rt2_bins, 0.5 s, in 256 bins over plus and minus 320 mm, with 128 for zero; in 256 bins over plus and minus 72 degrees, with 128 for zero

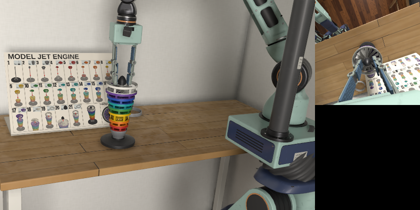R 377 412 997, 0 0 -100, 8 100 0, 37. Base. Camera -768 911 1300, 83 -47 -30, -46 -88 10

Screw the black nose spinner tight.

0 128 128 128 128 128 130 254 128 128 128
